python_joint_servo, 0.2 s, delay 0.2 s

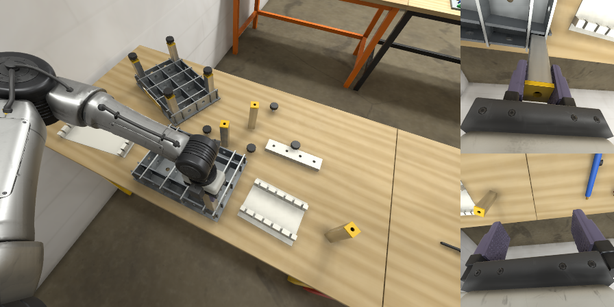R joints -33 127 15 102 119 -63 20, 480 -450 310, 0 0 -100, 0 -100 0, 94. L joints 96 43 -115 129 84 -67 82, 368 156 168, -7 -7 -100, -5 -100 7, 32. Torso joints 376. Base. Head 23 60. Camera 221 26 709, 46 19 -87, 39 -92 0
right.servo_j([-0.568, 2.225, 0.254, 1.773, 2.074, -1.106, 0.352])
right.gripper.move(0.094)
left.servo_j([1.678, 0.758, -2.014, 2.257, 1.468, -1.175, 1.432])
left.gripper.move(0.032)
torso.move(0.376)
base.move(0.000, 0.000, 0.000)
head.move(0.401, 1.051)

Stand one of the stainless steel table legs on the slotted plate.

right.servo_j([-0.570, 2.225, 0.255, 1.772, 2.074, -1.106, 0.352])
left.servo_j([1.678, 0.770, -2.015, 2.242, 1.474, -1.175, 1.404])
left.gripper.move(0.000)
